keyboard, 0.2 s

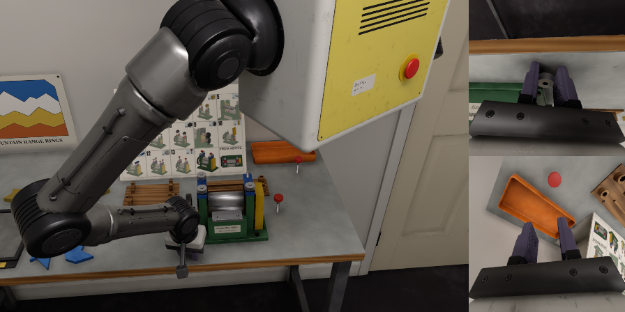R 199 642 1122, 0 100 0, -61 0 -80, 31. L -122 813 723, 5 97 24, -99 0 17, 23. Base. Camera 830, 0 57 82, 100 1 0

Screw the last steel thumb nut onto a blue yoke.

L> r4 x23
